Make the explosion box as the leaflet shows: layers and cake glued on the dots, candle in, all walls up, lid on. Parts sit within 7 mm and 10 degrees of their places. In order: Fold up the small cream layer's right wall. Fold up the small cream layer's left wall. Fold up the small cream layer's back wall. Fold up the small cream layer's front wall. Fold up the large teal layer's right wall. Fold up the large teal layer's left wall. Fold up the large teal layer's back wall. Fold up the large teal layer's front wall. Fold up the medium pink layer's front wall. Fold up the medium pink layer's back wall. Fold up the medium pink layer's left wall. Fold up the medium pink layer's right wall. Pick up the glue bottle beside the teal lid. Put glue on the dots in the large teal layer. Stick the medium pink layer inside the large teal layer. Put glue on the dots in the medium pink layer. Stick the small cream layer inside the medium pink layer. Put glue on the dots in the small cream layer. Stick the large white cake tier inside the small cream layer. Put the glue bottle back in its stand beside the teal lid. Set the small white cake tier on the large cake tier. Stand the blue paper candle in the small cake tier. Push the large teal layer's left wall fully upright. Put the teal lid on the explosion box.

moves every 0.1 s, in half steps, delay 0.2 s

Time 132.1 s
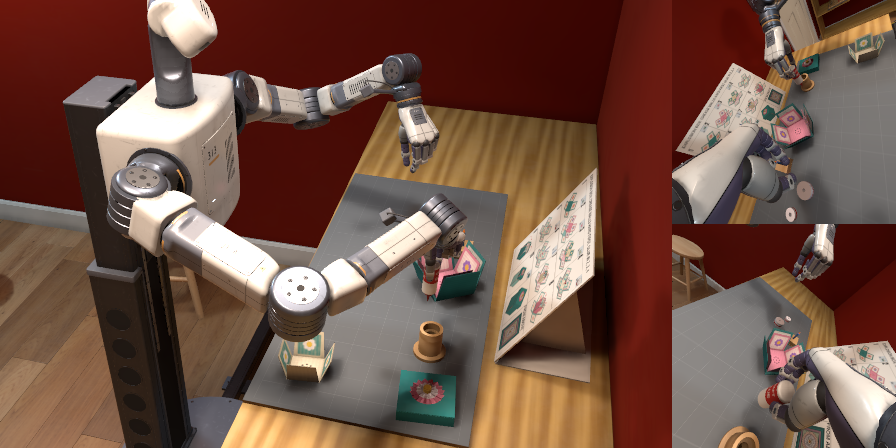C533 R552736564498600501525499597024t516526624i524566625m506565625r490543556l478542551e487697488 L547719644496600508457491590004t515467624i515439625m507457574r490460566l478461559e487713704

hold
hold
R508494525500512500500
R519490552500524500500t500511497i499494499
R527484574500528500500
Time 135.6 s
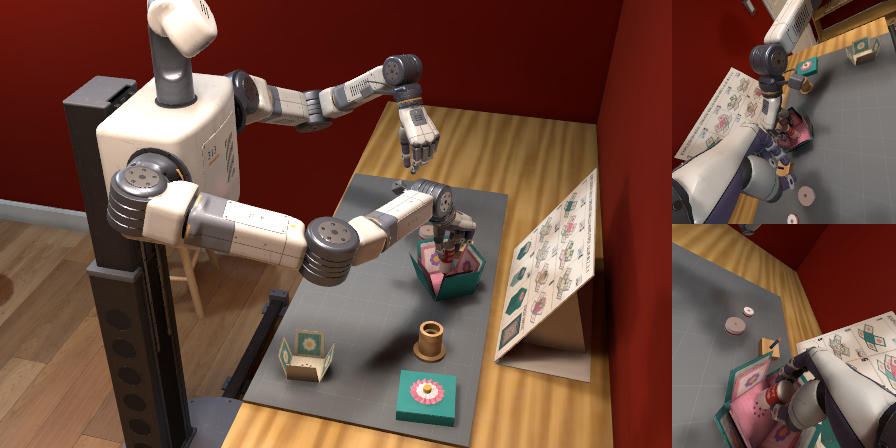C533 R566754607500600501570499571024t515526624i524565625m506566625r490543556l478542551e499697524 L547719643496600508458491590004t515467624i515439625m507457574r490460566l478461559e487713703

R497500479
R506500479
R511498482
R518498490
R520500496
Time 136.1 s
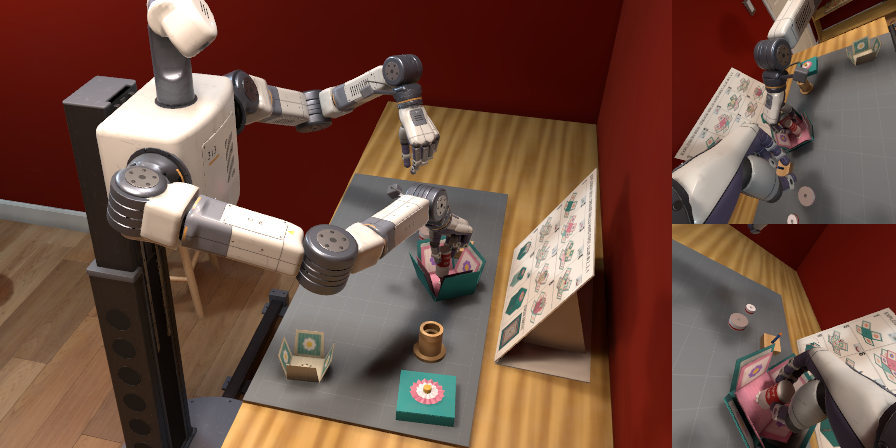C533 R565754602500600501570499571024t515526624i524565625m506566625r490543556l478542551e498698519 L547719643496600508458491590004t515467624i515439625m507457574r490460566l478461559e487713703

R520500504
R516500512
R511500519
R504500520
R497500518
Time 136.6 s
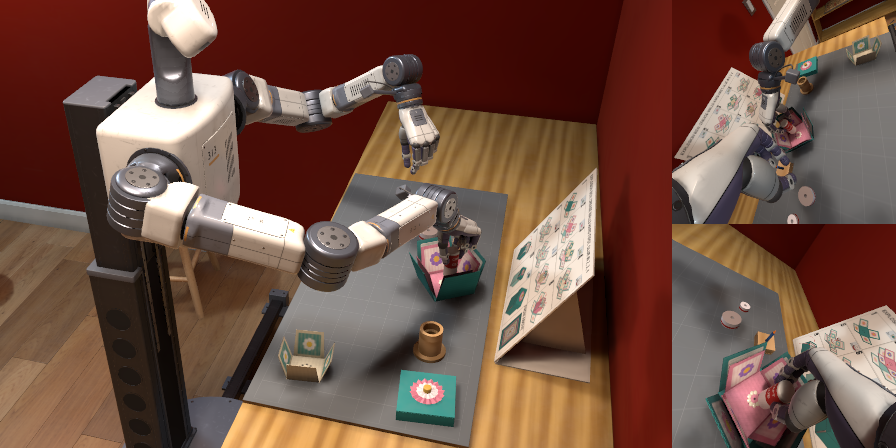C533 R570754603500600501570499571024t515526624i524565625m506566625r490543556l478542551e499698524 L547719643496600508458491590004t515467624i515439625m507457574r490460566l478461559e487713703

R494498511
R489492502
R486486493
R489494491
R494506490
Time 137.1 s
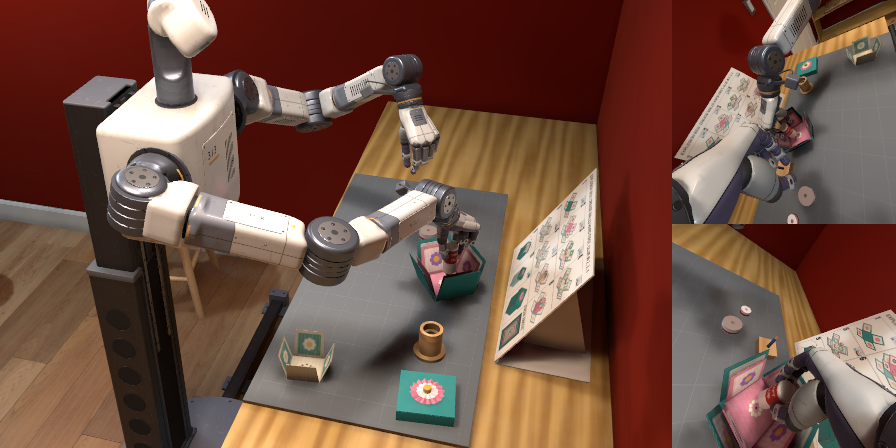C533 R568753606500600501570499571024t515526624i524565625m506566625r490543556l478542551e499697524 L547719643496600508458491590004t515467624i515439625m507457574r490460566l478461559e487713703

R498510494
R499506498
R500504500
R500500500
R500486500e504486499
